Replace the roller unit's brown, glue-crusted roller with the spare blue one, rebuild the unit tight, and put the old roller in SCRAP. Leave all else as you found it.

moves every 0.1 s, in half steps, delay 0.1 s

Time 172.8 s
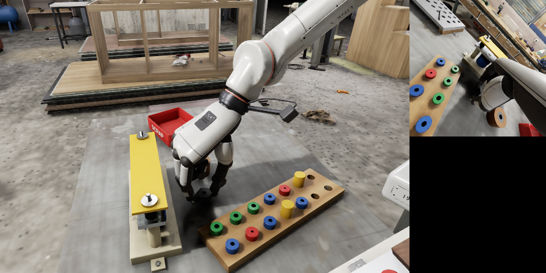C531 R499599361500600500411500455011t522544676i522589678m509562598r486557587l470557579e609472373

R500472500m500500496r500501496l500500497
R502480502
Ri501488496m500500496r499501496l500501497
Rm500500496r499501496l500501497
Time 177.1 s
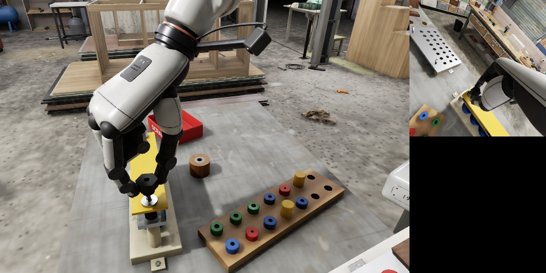C531 R478565330500600500420500440011t522544676i522589678m509564589r485561579l469559572e602476365

R502506500
R502508502
R502508502
R502508502
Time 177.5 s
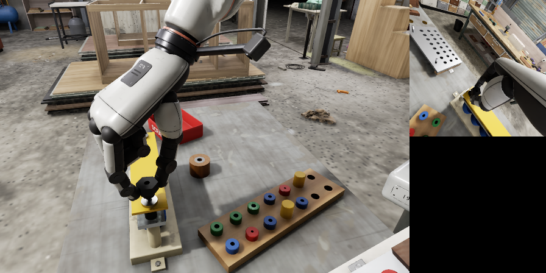C531 R478567330500600500420500440011t522544676i522589678m509564589r485561579l469559572e602477365

R502508500
hold
hold
R504500501500520500500
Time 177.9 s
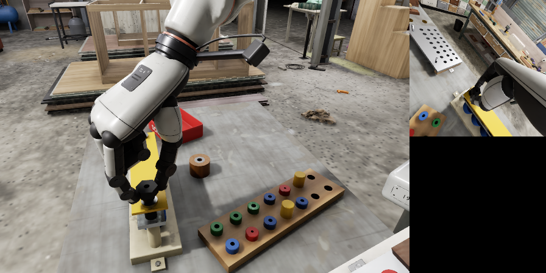C531 R478568330500600500420500440011t522544676i522590678m509564589r485561579l469559572e601477364

R504500501500540500500
R504498501500546500500
R504500499502546500500t500511497i502486496
R504500499502544500500
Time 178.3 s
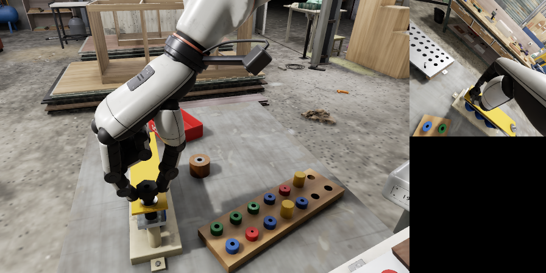C531 R478568330500600500405500469011t521545676i521590678m509564589r485561579l469559572e606474362

R504498499502544500500
R504500499502544500500
R504500499502546502500
R504498499502546502500
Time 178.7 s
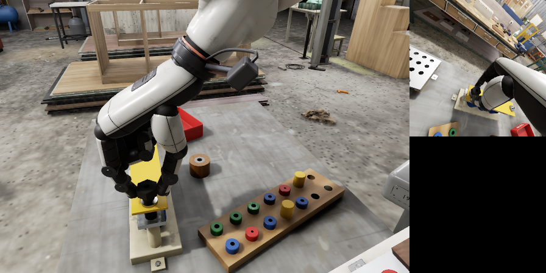C531 R478568330500600499400500503011t520545676i521590678m509564589r485561579l469559572e608474359

R504498499502536500500t501506499i501493499
R502498500502518500500t501500500i500499500
Rt500499500i500501500
Rt500498500i500501500
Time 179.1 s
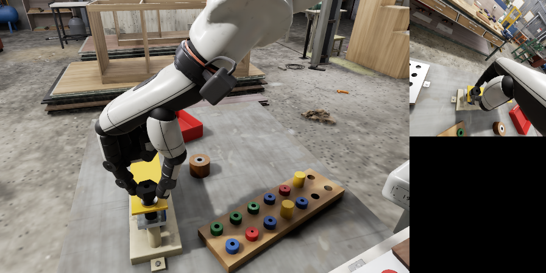C531 R478568330500600500402500519013t520543677i521591679m509564589r485561579l469559572e607474357

Rt500498500i500502500
Rt500497500i500502500
Rt501492500i500508499m500499506r500498505l501498504
Ri500506499l500498504
Rm500498511r500497510l501497508
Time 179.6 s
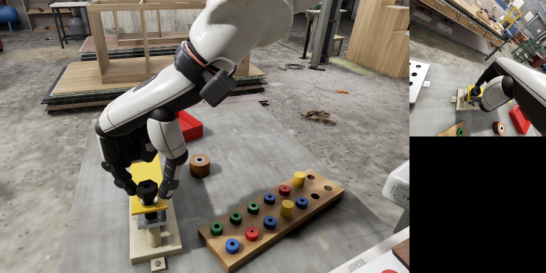C531 R478568330500600500402500519021t520538677i521597678m509563592r485560582l469558574e607474357

Rm499499510l500499505
Rm499500504r500500505l501500504
Rm500500503r500500503l501500502
Rm500500503r500500503l501500502
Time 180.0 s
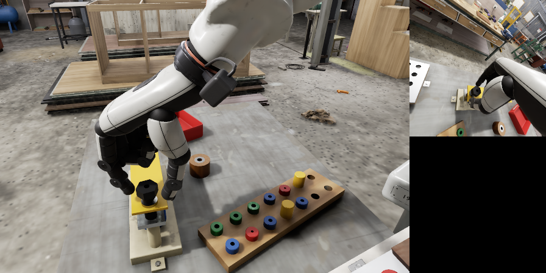C531 R478568330500600500402500519025t521534676i522600678m509562601r486558590l469557581e607474357

Rm500500503l500500502
Rm500500503r500500502l500500502
R514498509500498500500
R536494525500494500500l501499501
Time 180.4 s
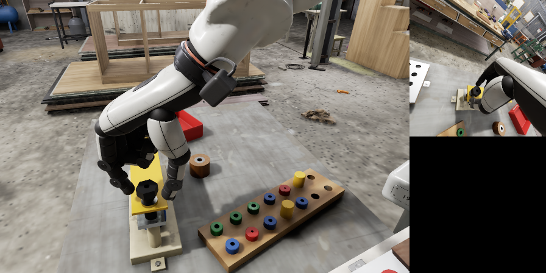C531 R479568331500600500402500518025t521534676i522600678m509561605r486558593l469556584e608474357

R553492528498492500500l501499501
R560494512498492500500
R553498487500492500500i500497500
R538500466502490498500i500495500
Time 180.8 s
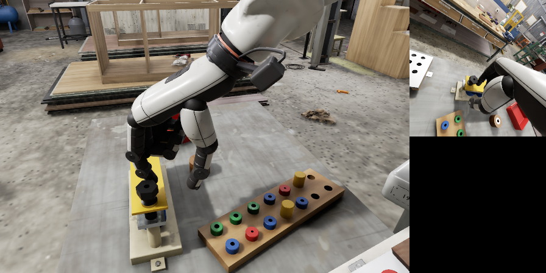C531 R490567334499600500401499513026t521534676i521602678m509561605r486558594l470555584e619469361

R515500454500490498500i501495500
R488502451500490498500
R467502466500490498500
R453502487500490498500i500504501
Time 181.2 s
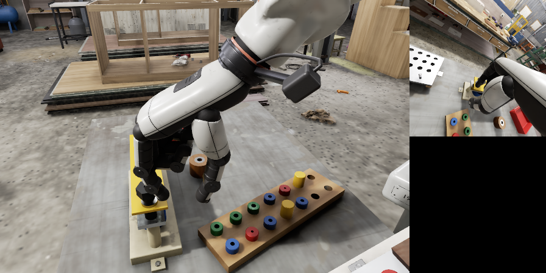C531 R489567325500600500400500505022t521534676i522594678m509561605r486558594l470555584e616470359

R450500514500490500500
R458500537498490500500i499507501
R482498551498492502500
R507500558500492502500i498503500
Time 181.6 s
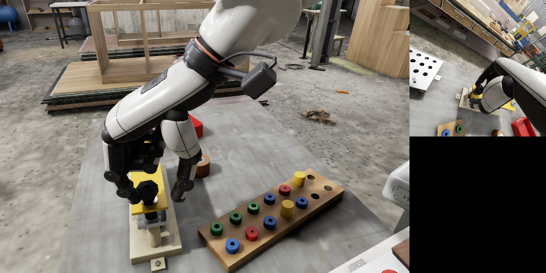C531 R481568330500600500400500498026t521534677i522603679m509561605r486558594l470555584e610472360

R531498545500492500500
R548500525500492500500i499496499
R551500498500492500500i500494499
R544500475500492500500i500493499
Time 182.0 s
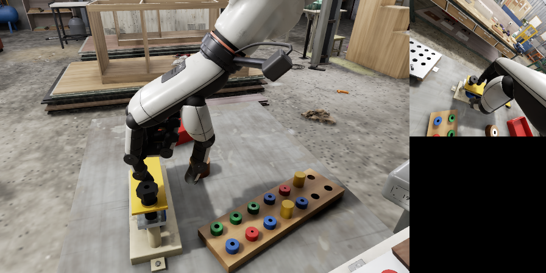C531 R489568336499600500400499491027t521534676i520604678m509561605r486558594l470555584e618469363

R522498459500490498500i501494499
R498500449500490498500i501498499
R474502460500490498500
R455502478500490498500i500503501
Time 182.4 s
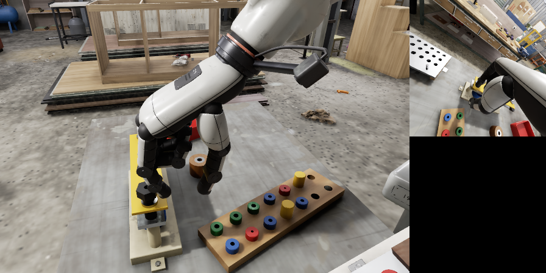C531 R490567327500600500401500484022t521534677i522594676m509561605r486558594l470555584e617469361

R449502502500490500500i499505502
R452500526500490500500i499507502
R471498547500492500500i498508501
R494500560498492500500i498504500
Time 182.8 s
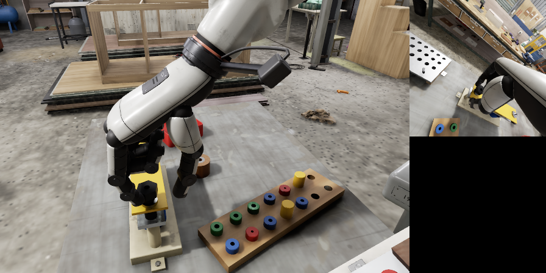C531 R481568330501600501403501477026t521534677i522602679m509561605r486558594l470555584e609473362

R522500551498492502500
R541498533500492502500i499496500
R551498508500492500500i500494500
R548500484500492498500i500494500
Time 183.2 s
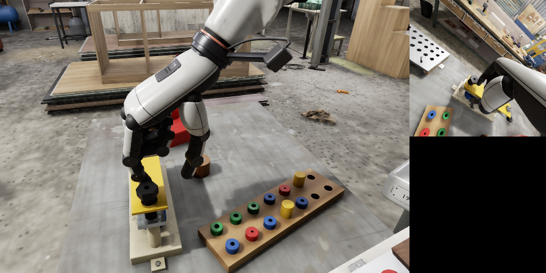C531 R488568338499600500404499471027t521534676i520604679m509561605r486558594l470555584e616470365

R532502465500490498500i501494499
R509502451500490498500i501497499
R483502455500490498500i501501500
R461500467500490498500
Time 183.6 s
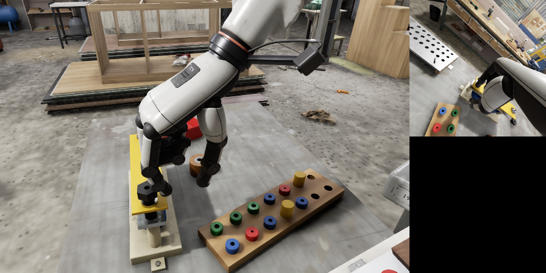C531 R490568330499600500407499464022t521534677i522594677m509561605r486558594l470555584e616470363

R449500490500490500500i500505501
R448500515500490500500i499507501
R461498538500492500500i498507501
R483498556500492500500i497504500
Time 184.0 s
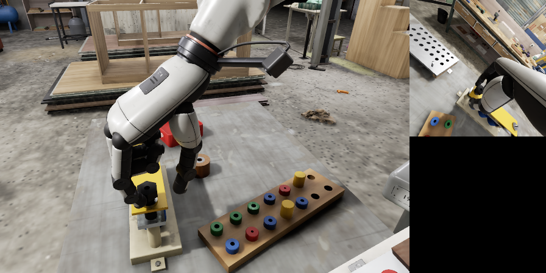C531 R481568331500600501410501457026t521534677i522602679m509561605r486558594l470555584e607474363

R513500553498492500500i498499500
R535500540498492502500i499496499
R547498519500492500500i500494499
R548498496500492500500i501493499
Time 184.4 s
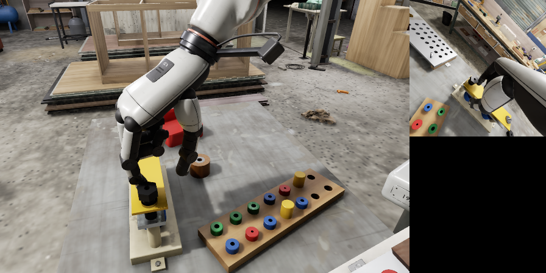C531 R486568340499600500413499452027t521534676i520604678m509561605r486558594l470555584e611472367

R537500472500490498500i501493499
R519502453502488498500i501497500
R492502451502490498500
R467500460500490498500i500503501
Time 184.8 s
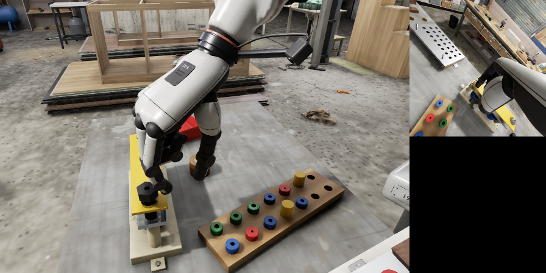C531 R490568332500600500416500446022t521534677i522594677m509561605r486558594l470555584e613471365

R448502476500490500500i500505501
R432502495500490500500i499507501
R440500506500494500500i498508501
R471500508
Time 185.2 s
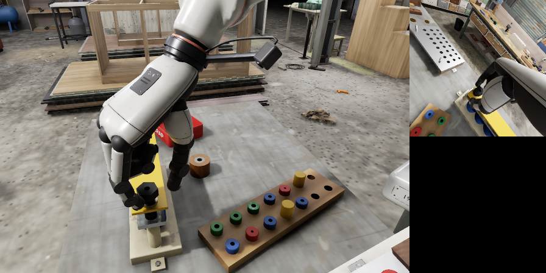C531 R478569330501600501420501440025t521534677i522599678m509561605r486558594l470555584e601477364

R494498501498500502500i499501500
Ri500499500
Rt500499500
hold
Ri500499500
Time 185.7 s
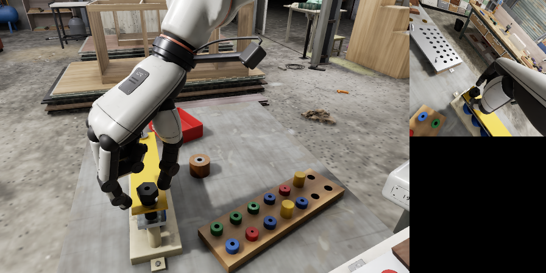C531 R477569330500600500420500440025t521534676i521600678m509561605r486558594l470555584e600478364

R502496500
hold
hold
hold
R510498529
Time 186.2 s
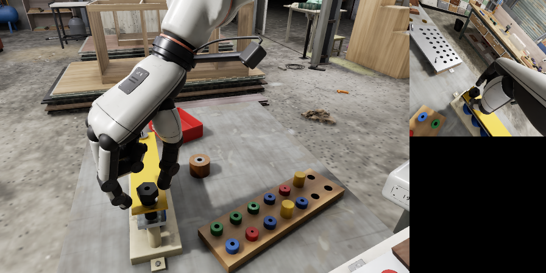C531 R477569330500600500420500440025t521534676i521600678m509561605r486558594l470555584e600478364

R520498557
R532496559
R544498538
R551500510i500497499
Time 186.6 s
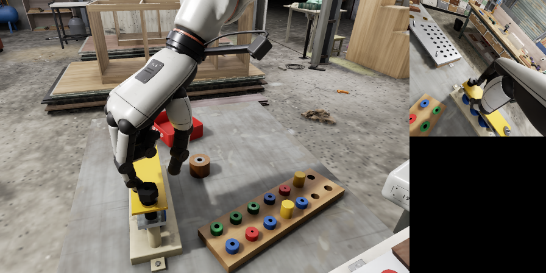C531 R483568340499600500420499440027t521534676i521602678m509561605r486558594l470555584e606474368

R552500485i501495499
R537500460
R516502446
R485502448i500503501
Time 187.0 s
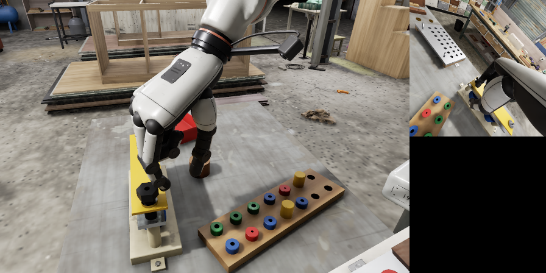C531 R490568335499600500420499440022t521534676i522594677m509561605r486558594l470555584e612471366

R461502459i500505501
R441502481i499508502
R431502500i498510502
R451500508i497510502
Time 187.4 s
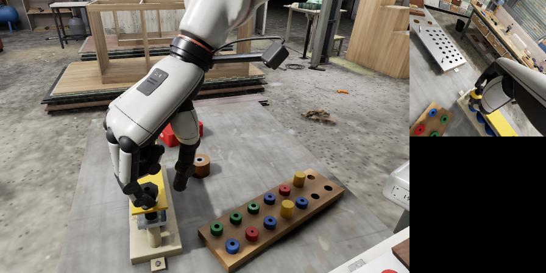C531 R479569329500600500420501439025t521534677i522599678m509561605r486558594l470555584e602477364

Ri499502500
Ri500498499
hold
hold
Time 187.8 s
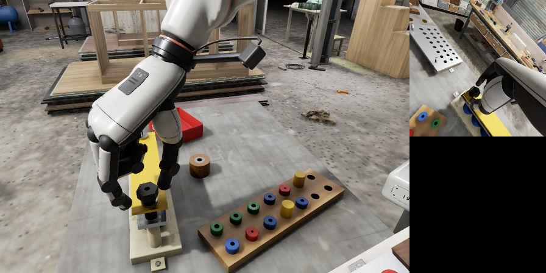C531 R477569330500600500420500440026t521533676i522599678m509561605r486558594l470555584e600478364

R500498500500504500500
R502498500500502500500t501502500i500498500
R504498497500476500500t501505499i500496499
R504498497500450500500t501500500i500501500
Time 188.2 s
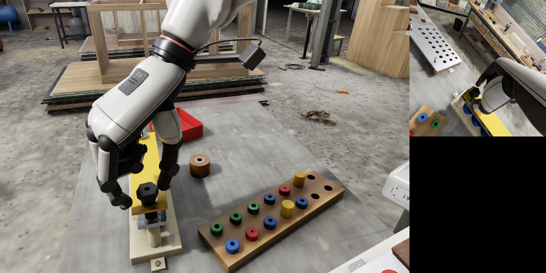C531 R477569329500600500424500435023t521535676i522598678m509561605r486558594l470555584e599479364

R502498500500458500500t500504500i500497500
R502498500498482500500
hold
Rt500499500i500496500
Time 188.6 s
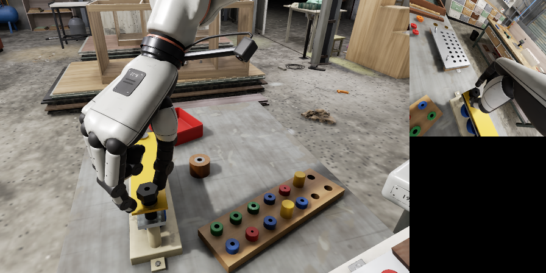C531 R477569329500600500438500422019t522538676i522596678m509561605r486558594l470555584e595481366

hold
Ri500496500
Rt500499500i500496500
hold
Ri500496500
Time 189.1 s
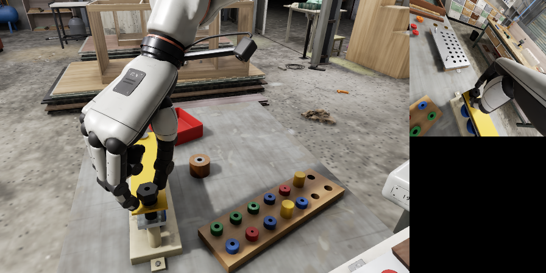C531 R477569329500600500437500422018t521536676i522590678m509561605r486558594l470555584e595481366

Ri500496500
Ri500496500
Ri500496500
Ri500495500
Rt501508499i501493498m500500499r500500499l501500499
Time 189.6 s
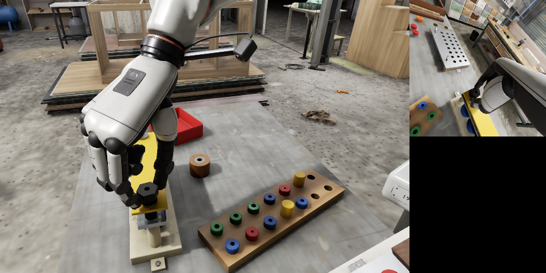C531 R477569329500600500437500422016t521536676i522586678m509561605r486558594l470555584e595481366

Rt501522495i503480493m500500496r500500496l501501497
Rt503535489i506468486m500499495l501501496
Rt504537487i507464483m500500495r500500496l501501496
Rt504538486i507462482m500500495r500500496l501501496
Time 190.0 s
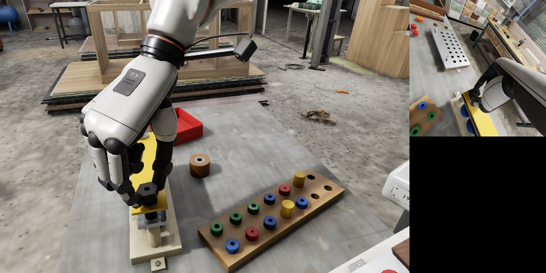C531 R477569329500600500437500422011t522540676i523584678m509561600r486557590l470556580e595481366

R504498501500516500500m500500495r500500496
R502498502500540500500i507463483m500500496r500501496l500501497
R500498502500552500500m500500496r500501496l500501497
R501498504502554502500m500500496r500501496l500501497
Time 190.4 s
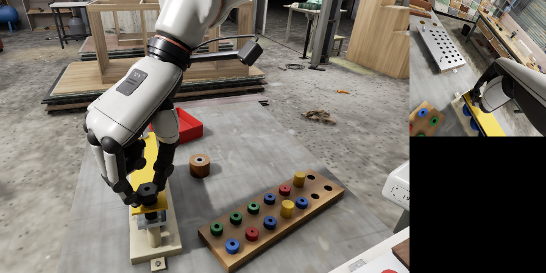C531 R477569329501600499420500440011t517541676i523584678m509562595r486558585l470558576e600478364

R503498504502548502500t509538487m500500496r500501496l500501497
R503498504502546502500t510537487m500501496l500501497
R503498505502544500500t512537487r499501497
R503498505502544500500
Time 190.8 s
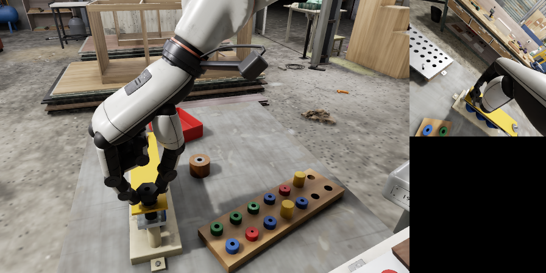C531 R477569329501600499404500472011t516541676i524584678m509562590r486559581l469559573e605475362

R503498505502544502500t513537487m500502499r499502499
R503498504502546502500
R503498504502546500500
R503498505502542498500t515538486r500501499
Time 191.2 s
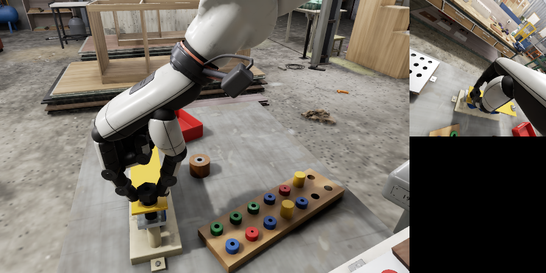C531 R477569329500600499400500505012t515541676i524584678m509564589r485560580l469559572e607474359

R505498505504534499500
R505498505504528499500
R505498505502526500500t517538486i505464483
R502498502500494500500
